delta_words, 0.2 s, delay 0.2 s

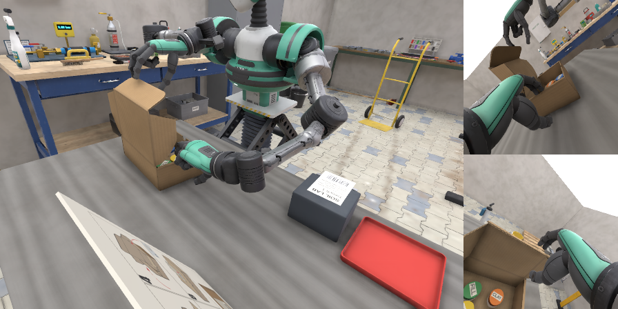R -209 165 667, -41 86 -29, -69 -50 -52, 60, tips 15 9 124, 24 84 125, 6 85 125, -10 40 67, -22 39 59. L -85 351 532, -45 81 38, 59 59 -55, 60, tips 16 -10 124, 24 -85 125, 6 -84 125, -10 -40 66, -21 -39 60. Base. Camera 409, 3 49 87, 100 -7 0

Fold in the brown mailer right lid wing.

R left 32 up 2 away 8 tipaway 5 ccw 7 tipright 3 close 1t500500500i500500500m500500500r500500500l500500500 L down 18 near 1 tipnear 1 tipright 3 close 15t500500500i499508500m499517498r500500500l500500500 B500500500
